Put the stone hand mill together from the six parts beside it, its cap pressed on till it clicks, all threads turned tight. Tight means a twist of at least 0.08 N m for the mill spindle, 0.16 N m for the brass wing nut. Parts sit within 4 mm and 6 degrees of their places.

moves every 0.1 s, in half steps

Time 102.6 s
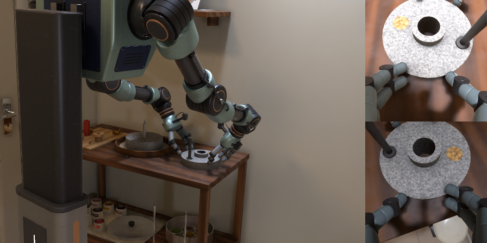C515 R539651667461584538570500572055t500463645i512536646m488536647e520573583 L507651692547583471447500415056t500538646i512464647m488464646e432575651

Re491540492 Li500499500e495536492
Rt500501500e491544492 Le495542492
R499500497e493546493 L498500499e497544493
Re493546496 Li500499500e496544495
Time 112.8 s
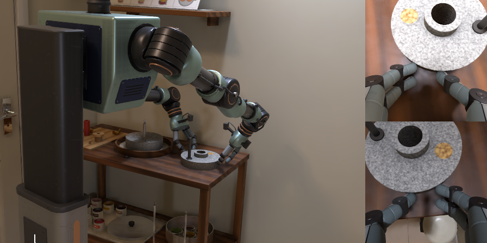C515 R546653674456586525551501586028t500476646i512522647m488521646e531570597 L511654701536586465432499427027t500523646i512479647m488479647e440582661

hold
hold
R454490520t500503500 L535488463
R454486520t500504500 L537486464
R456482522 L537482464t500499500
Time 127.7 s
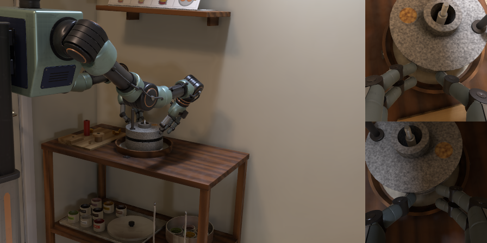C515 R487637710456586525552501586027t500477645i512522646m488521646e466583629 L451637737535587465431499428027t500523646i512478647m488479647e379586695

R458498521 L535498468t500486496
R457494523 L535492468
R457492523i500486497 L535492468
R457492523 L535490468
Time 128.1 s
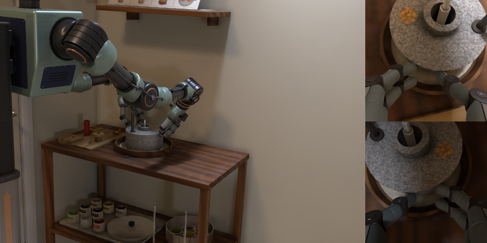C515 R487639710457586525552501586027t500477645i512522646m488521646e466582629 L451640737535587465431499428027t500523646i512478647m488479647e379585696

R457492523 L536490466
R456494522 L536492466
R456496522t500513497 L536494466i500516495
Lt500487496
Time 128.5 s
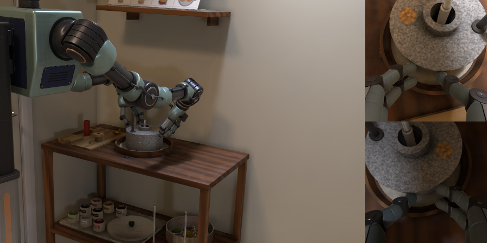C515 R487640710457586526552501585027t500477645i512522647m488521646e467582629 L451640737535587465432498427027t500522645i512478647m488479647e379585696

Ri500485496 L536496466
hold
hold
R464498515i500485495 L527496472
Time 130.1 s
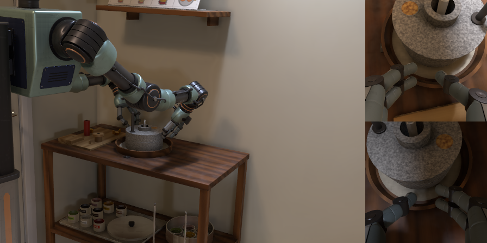C515 R489640707454584528553501585026t500478645i512521646m488521646e469583627 L448640740539584463432499426026t500522646i512479647m488479647e376586698

hold
R499496497
hold
L498496496
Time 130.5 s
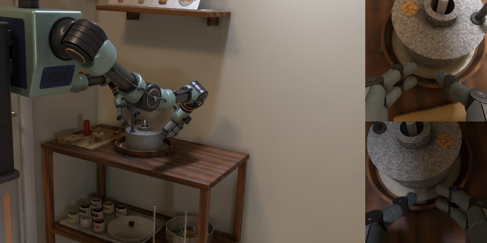C515 R490640707454584528553501585026t500478645i512521647m488521646e469583627 L448640740539584463432499426026t500522646i512479647m488479647e376586698

L498496496
hold
hold
R498494496 L499494497
R498482496e503478502 L499482497e502478504
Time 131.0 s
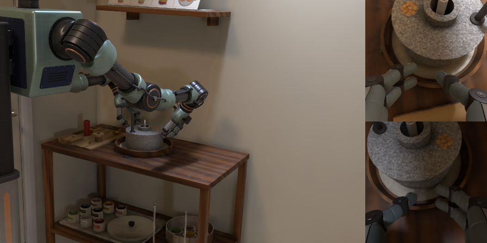C515 R490640707454584528553501585026t500478645i512521647m488521646e469583627 L448640739539584463432499426026t500522646i512479647m488479647e376586698

R498466496e503460502 L497466498e502460504
R497450498e502450504 L497450498e502450504
R498444496e502452504 L498444496e502452504
R498450496e502454504 L498450496e502454504
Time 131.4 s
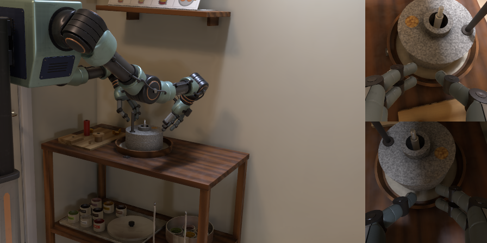C515 R490631707454584528553501585026t500478645i512521647m488521646e469575626 L448631740539584463432499426026t500522646i512479647m488479647e376578698

R499456497e505454503 L498456496e502454504
R498460499e504454505 L499460497e502454504
R498460499e504454505 L498460499e504454505
R498462496e503456502 L498462496e502456504
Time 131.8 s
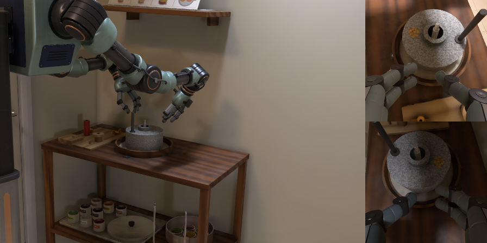C515 R490622707454584528553501585026t500478645i512521647m488521646e469567627 L448622740539584463432499426026t500522646i512479647m488479647e376569698

R498466496e503454502 L498466496e502454504
R498480496e504460505 L498480496e504462505
hold
hold
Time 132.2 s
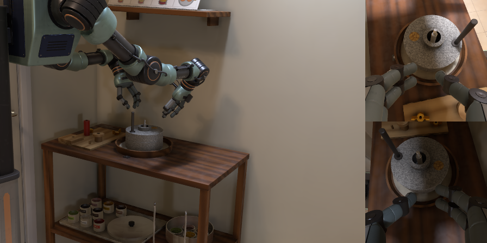C515 R489618707454584528553501585026t500478645i512521647m488521646e469560627 L448618739539584463432499426026t500522646i512479647m488479647e376563698

hold
hold
hold
R500498496
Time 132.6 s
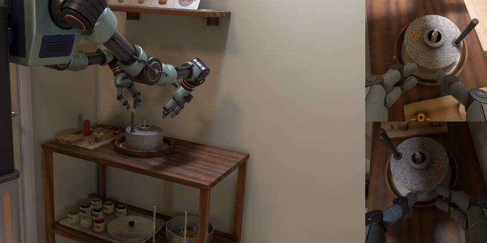C515 R490618707454584528553501585026t500478645i512521647m488521646e469561627 L448618740539584463432499426026t500522646i512479647m488479647e376564698

R513502494502506497500
R536512492504516493500
R558522487506526490500
R581528480508534484500
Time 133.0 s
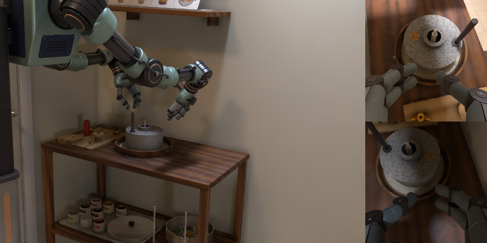C515 R497621706461585535562496579026t500478645i512521647m488521646e471563623 L448618740539584463432499426026t500522646i512479647m488479647e376564698

R604530471511542479500
R617526461513546475500
R632520449517552470500
R637506440520552468500
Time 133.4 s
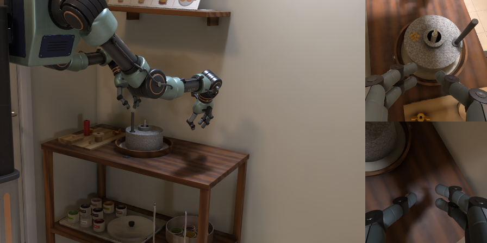C515 R520627700487586550580479557026t500478645i512521647m488521646e474571611 L448618739539584463432499426026t500522646i512479647m488479647e376564698

R639492430523550467500
R635476422524546466500
R622462419525542464500
R604448422528536463500
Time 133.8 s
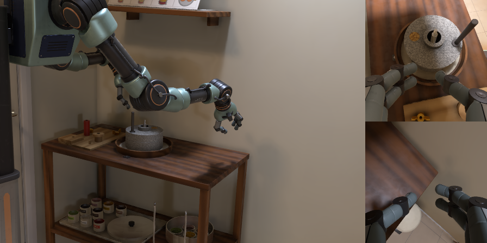C515 R555623683532572562584449516026t500478645i512521647m488521646e477577593 L448618739539584463432499426026t500522646i512479647m488479647e376564698

R585438429530530464500
R566432437528522468500
R548432447524516473500
R532438457522510476500
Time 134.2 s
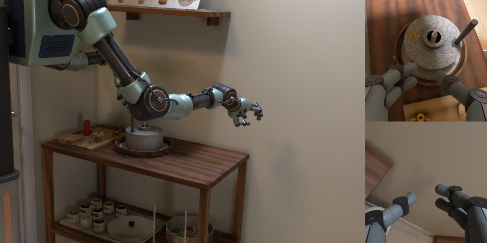C515 R571608669558548566570430489026t500478645i512521647m488521646e478579577 L448618739539584463432499426026t500522646i512479647m488479647e376563698

R519450470517506480500
R510462480513504487500
R503476488507502493500
hold
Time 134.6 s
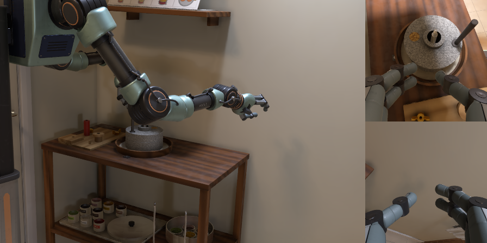C515 R575600664564535568562424480026t500478645i512521647m488521646e478578570 L448618739539584463432499426026t500522646i512479647m488479647e376563698

hold
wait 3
R497496501
R496496502
hold
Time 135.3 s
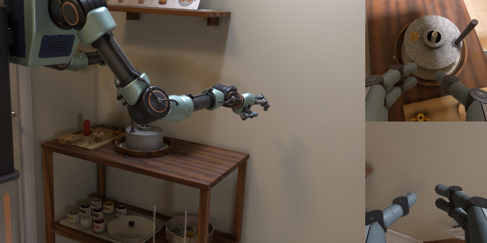C515 R575600665564535568562424480026t500478645i512521647m488521646e478578570 L448618739539584463432499426026t500522646i512479647m488479647e376563698

R496498500
hold
R497498498
R497498493
R497502486500502500500
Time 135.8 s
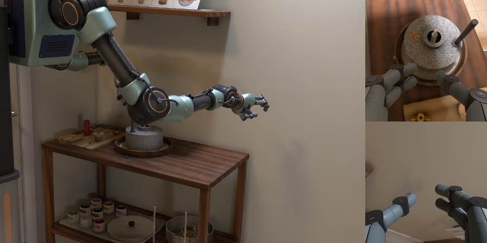C515 R574600664564535568562424480026t500478645i512521647m488521646e478578570 L448618739539584463432499426026t500522646i512479647m488479647e376563698

R499510476503504499500
R499516461504506500500
R499520450504508500500
R495524440504508500500
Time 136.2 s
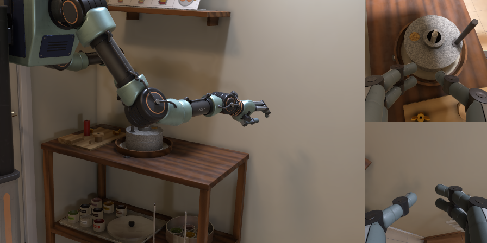C515 R575605655568533566561425475026t500478645i512521647m488521646e477579564 L448618739539584463432499426026t500522646i512479647m488479647e376563698

R492526434506506502500
R488526429506506502500
R481526426508504503500
R473524426510502504500
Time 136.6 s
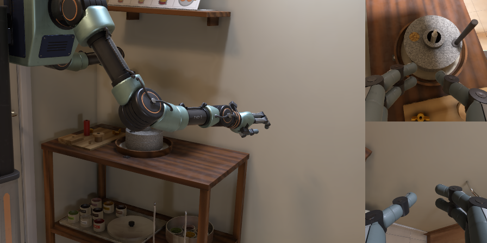C515 R572611640569531565562428469026t500478645i512521647m488521646e475577550 L448618739539584463432499426026t500522646i512479647m488479647e376563698

R466524426510498504500
R457522430510494506500
R446522432511490509500
R436520440510486514500
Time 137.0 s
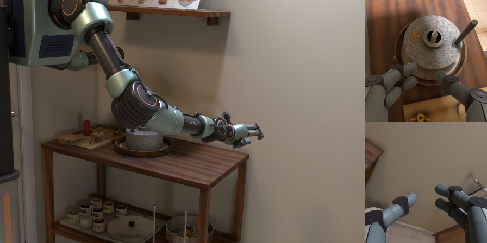C515 R563617625563530571568434467026t500478645i512521647m488521646e472570534 L448618739539584463432499426026t500522646i512479647m488479647e376563698

R427518447510484518500
R421518452509480520500
R415518458508478524500
R410518462505478529500
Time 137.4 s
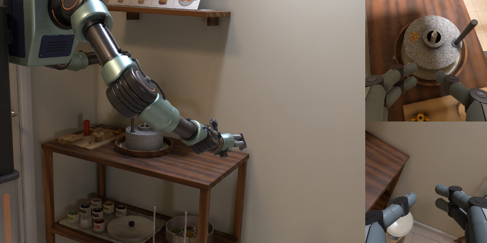C515 R545622616546535582583450475026t500478645i512521647m488521646e471559521 L448618739539584463432499426026t500522646i512479647m488479647e376563698

R408518463504478531500
R409518464503478533500
R410516467501478532500
R417512471500480531500
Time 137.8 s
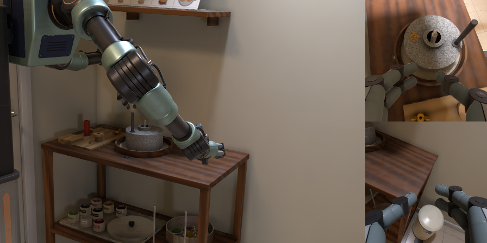C515 R526627608523542588595471488026t500478645i512521647m488521646e473548514 L448618739539584463432499426026t500522646i512479647m488479647e376563698

R426508475498484529500
R435506475496486526500
R446504480496490521500
R457502485499492516500
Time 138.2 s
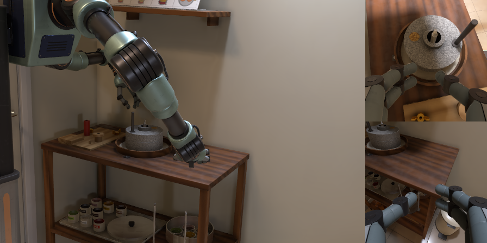C515 R512629604507547588599489497026t500478645i512521647m488521646e475541512 L448618739539584463432499426026t500522646i512479647m488479647e376563698

R474500488499494509500
R487498494500498504500
hold
hold
hold
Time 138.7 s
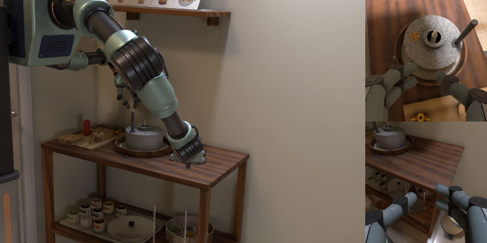C515 R510629603504547588600493499026t500478645i512521647m488521646e475540512 L448618739539584463432499426026t500522646i512479647m488479647e376563698

B501497494
B503491479
B506483461
R504502493 B507477450
